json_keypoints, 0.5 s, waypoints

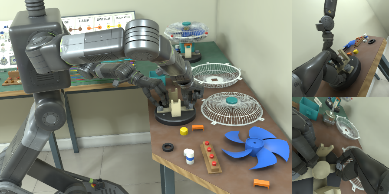R 528 -149 46, -1 0 -100, 74 67 0, 17, tips 15 31 124, 24 62 126, 6 63 125, -10 40 61, -21 40 55. L 418 -101 50, 35 -44 -82, -51 65 -57, 29, tips 15 -25 124, 24 -69 125, 6 -69 126, -10 -40 66, -21 -39 60. Camera 110 -1194 688, 19 86 -47, 96 -26 -7
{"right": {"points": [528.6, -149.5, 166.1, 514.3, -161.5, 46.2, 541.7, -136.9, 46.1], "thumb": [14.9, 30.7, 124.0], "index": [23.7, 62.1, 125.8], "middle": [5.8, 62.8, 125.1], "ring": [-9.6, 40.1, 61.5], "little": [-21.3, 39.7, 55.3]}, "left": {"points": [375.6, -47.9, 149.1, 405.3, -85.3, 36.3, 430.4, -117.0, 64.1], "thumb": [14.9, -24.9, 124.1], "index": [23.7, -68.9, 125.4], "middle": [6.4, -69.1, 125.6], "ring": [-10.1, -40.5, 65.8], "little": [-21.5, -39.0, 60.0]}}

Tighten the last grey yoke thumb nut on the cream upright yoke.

{"right": {"points": [528.9, -149.6, 166.1, 518.3, -154.0, 46.1, 537.9, -144.4, 46.0], "thumb": [17.0, 48.9, 118.3], "index": [21.8, 51.2, 122.5], "middle": [5.6, 54.4, 121.7], "ring": [-9.6, 41.2, 57.2], "little": [-20.7, 41.1, 52.9]}, "left": {"points": [374.9, -48.5, 141.4, 399.9, -80.1, 23.8, 433.4, -122.4, 60.3], "thumb": [17.2, -8.8, 125.6], "index": [23.8, -68.9, 125.5], "middle": [6.4, -69.2, 125.6], "ring": [-10.2, -40.4, 65.1], "little": [-21.0, -38.9, 59.6]}}
